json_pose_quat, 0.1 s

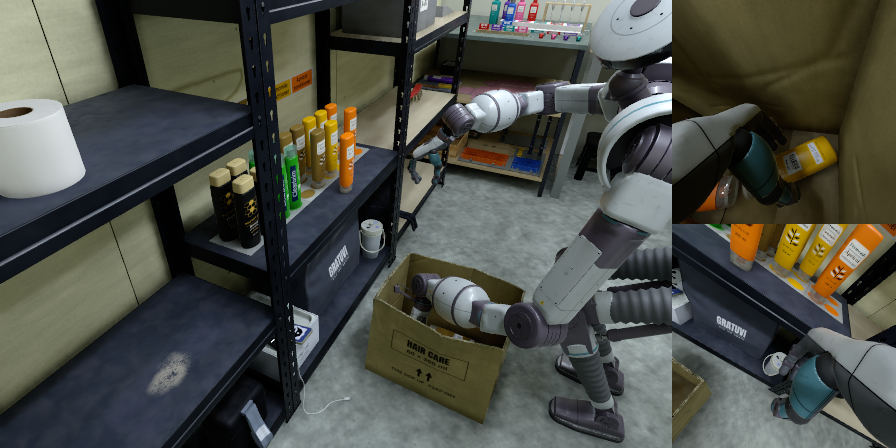R 716 -224 579, -15 0 -99, 99 -1 -15, 42, tips 21 27 153, 30 89 155, 6 89 154. L 622 143 92, 30 -12 -95, 48 -84 26, 72, tips 21 -12 153, 30 -104 155, 6 -104 155. Base. Camera 350 1212 1339, 38 -74 -55, -89 -46 0
{"right": {"position": [0.716, -0.224, 0.579], "rotation": [0.053, -0.709, -0.701, 0.053], "gripper": 0.042, "thumb": [0.021, 0.027, 0.153], "index": [0.030, 0.089, 0.155], "middle": [0.006, 0.089, 0.154]}, "left": {"position": [0.622, 0.143, 0.092], "rotation": [0.098, 0.951, 0.263, 0.130], "gripper": 0.072, "thumb": [0.021, -0.012, 0.153], "index": [0.030, -0.104, 0.155], "middle": [0.006, -0.104, 0.155]}, "base": [0.000, 0.000, 0.000]}

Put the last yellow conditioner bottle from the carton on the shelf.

{"right": {"thumb": [0.022, 0.026, 0.153]}, "left": {"position": [0.622, 0.144, 0.074], "rotation": [0.100, 0.951, 0.261, 0.131], "thumb": [0.021, -0.012, 0.154], "middle": [0.006, -0.105, 0.155]}}
